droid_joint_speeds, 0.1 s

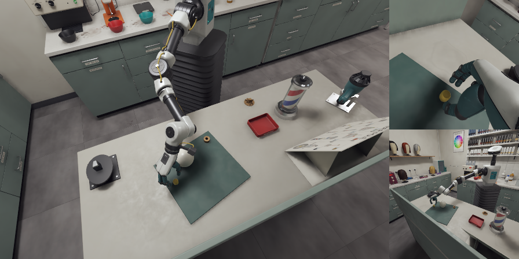R joints -1 70 55 37 -58 94, 273 -851 70, 23 -8 -97, -31 -95 0, 41, tips 15 19 124, 24 75 125, 6 75 125, -10 40 66, -21 39 60. Torso joints 370. Base. Camera 503 -1049 841, -28 50 -82, 90 44 -4

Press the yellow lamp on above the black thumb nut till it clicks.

[0.48, -0.31, -0.40, -0.39, 0.11, -0.26, 0.64, 0.005, 0.022, -0.006, 0.000, -0.015, -0.005, 0.000, -0.018, -0.001, 0.000, 0.000, 0.000, 0.000, 0.000, 0.000, 0.000, 0.000, 0.000, 0.00]
